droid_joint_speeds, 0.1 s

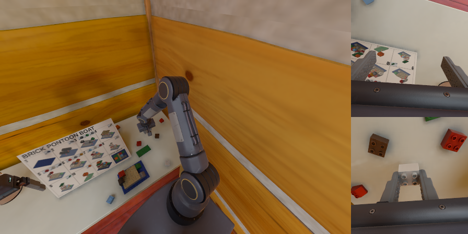R joints 3 46 -3 96 -44 28 43, 547 -250 820, 24 -5 -97, 23 97 1, 30. L joints -11 16 -18 96 -16 68 0, 441 299 1031, 0 0 -100, 0 100 0, 110. Torso joints 510. Base. Camera 32 -54 1524, 50 -46 -73, -68 -74 0

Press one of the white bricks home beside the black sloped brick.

[-0.84, -0.09, -0.36, 0.60, -0.19, -0.22, 0.76, 1.00, 0.00, 0.00, 0.00, 0.00, 0.00, 0.00, 0.00, 0.00, 0.000, 0.000, 0.000, 0.00]
